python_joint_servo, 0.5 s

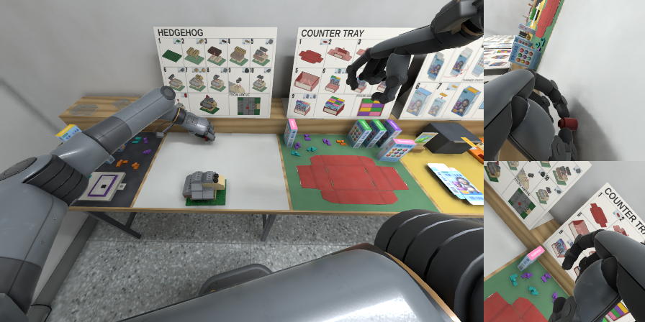R joints 124 135 -91 140 101 -81 30, 399 -378 304, -1 -1 -100, 100 1 -1, 23, tips 17 19 108, 26 74 109, 6 44 74, -13 40 66. L joints 70 33 -60 61 117 -64 -98, 671 -1 12, 32 -28 -90, 49 87 -10, 5, tips 17 -29 108, 25 -58 109, 6 -43 74, -13 -40 66. Torso joints 523. Head -14 51. Camera 124 -19 493, 61 -15 -77, -24 -97 0
right.servo_j([2.165, 2.361, -1.589, 2.439, 1.758, -1.409, 0.524])
right.gripper.move(0.023)
right.move_thumb(0.017, 0.019, 0.108)
right.move_index(0.026, 0.074, 0.109)
right.move_middle(0.006, 0.044, 0.074)
right.move_ring(-0.013, 0.040, 0.066)
left.servo_j([1.223, 0.572, -1.050, 1.068, 2.043, -1.109, -1.709])
left.gripper.move(0.005)
left.move_thumb(0.017, -0.029, 0.108)
left.move_index(0.025, -0.058, 0.109)
left.move_middle(0.006, -0.043, 0.074)
left.move_ring(-0.013, -0.040, 0.066)
torso.move(0.523)
head.move(-0.246, 0.884)

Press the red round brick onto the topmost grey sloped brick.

right.servo_j([2.164, 2.362, -1.590, 2.441, 1.757, -1.407, 0.524])
right.gripper.move(0.024)
right.move_thumb(0.018, 0.019, 0.108)
right.move_middle(0.006, 0.043, 0.074)
right.move_ring(-0.013, 0.041, 0.066)
left.servo_j([1.264, 0.613, -1.061, 1.115, 2.072, -1.119, -1.666])
left.gripper.move(0.000)
left.move_thumb(0.018, -0.039, 0.104)
left.move_index(0.024, -0.049, 0.104)
left.move_middle(0.006, -0.043, 0.069)
left.move_ring(-0.013, -0.040, 0.062)
torso.move(0.524)
